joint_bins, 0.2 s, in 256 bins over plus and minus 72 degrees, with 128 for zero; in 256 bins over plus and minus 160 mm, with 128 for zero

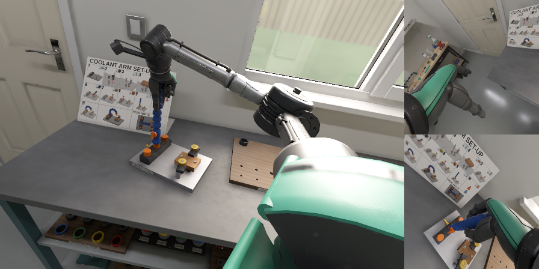R joints 102 68 -77 89 60 -95 69, 566 -457 223, -6 7 -100, 59 -80 -9, 23, tips 14 26 124, 24 64 125, 6 64 126, -10 43 56, -22 42 50. L joints 122 -4 -48 55 50 -112 45, 556 -38 488, 0 0 -100, -100 0 0, 96, tips 15 12 123, 21 -106 124, 4 -106 125, -13 -107 122, -28 -104 102. Torso joints 199. Base. Head -53 26. Camera 136 -74 487, 45 -72 -53, -79 -60 14

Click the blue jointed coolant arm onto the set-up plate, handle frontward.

128 128 128 128 128 128 129 20 128 128 128 128 128 128 128 128 128 128 128 128 128 128 128 128 128 128 128 128 128 128 255 128 128 128 128 128 128 128 128 128 128 128 128 128 128 128 128 128 128 128 128 128
